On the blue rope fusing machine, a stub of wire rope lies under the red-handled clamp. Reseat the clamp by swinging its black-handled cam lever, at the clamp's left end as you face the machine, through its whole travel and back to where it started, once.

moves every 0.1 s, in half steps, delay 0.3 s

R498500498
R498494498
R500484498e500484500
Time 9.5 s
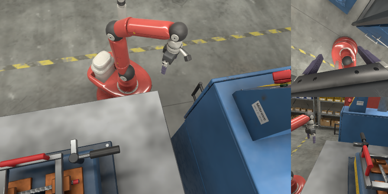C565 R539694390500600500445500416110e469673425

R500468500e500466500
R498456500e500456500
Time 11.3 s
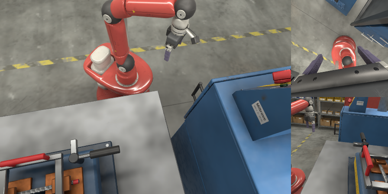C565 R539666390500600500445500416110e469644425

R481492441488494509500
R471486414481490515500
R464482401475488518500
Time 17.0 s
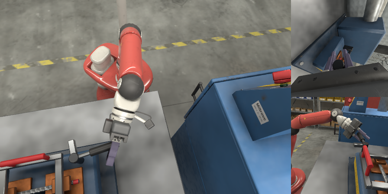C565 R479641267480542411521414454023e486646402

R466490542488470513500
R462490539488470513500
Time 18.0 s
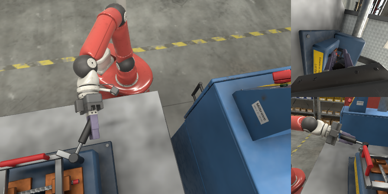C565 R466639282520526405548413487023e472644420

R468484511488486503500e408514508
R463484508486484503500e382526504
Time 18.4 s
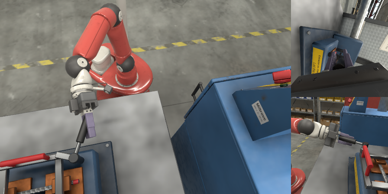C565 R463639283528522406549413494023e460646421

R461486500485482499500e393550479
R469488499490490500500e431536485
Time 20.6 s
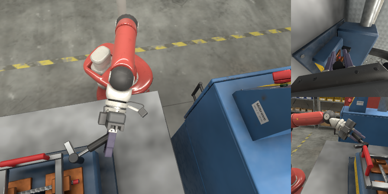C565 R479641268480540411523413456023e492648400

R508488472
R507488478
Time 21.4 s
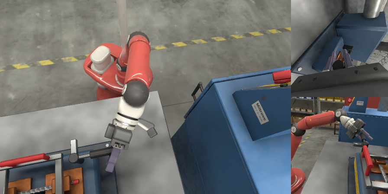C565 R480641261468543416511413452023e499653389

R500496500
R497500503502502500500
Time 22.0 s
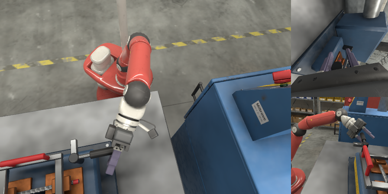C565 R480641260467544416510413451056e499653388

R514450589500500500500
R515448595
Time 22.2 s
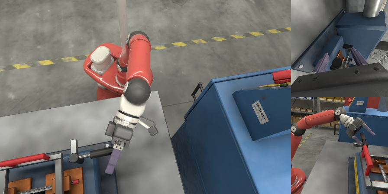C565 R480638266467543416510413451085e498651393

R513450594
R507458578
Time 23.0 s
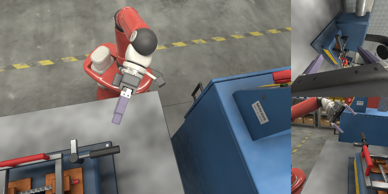C565 R484624293467543416510413451110e483644413

hold
hold
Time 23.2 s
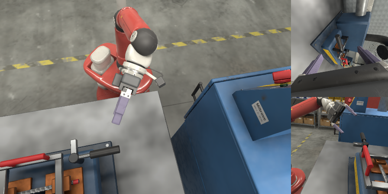C565 R484624293467543416510413451110e483644413

hold
hold
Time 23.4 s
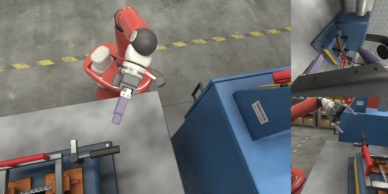C565 R484624293467543416510413451110e483644413

hold
hold
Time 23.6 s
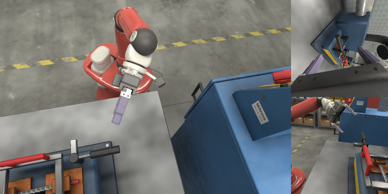C565 R484624293467543416510414451110e483644413

hold
hold
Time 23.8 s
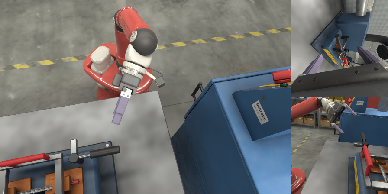C565 R484624293467543416510414451110e483644413

done
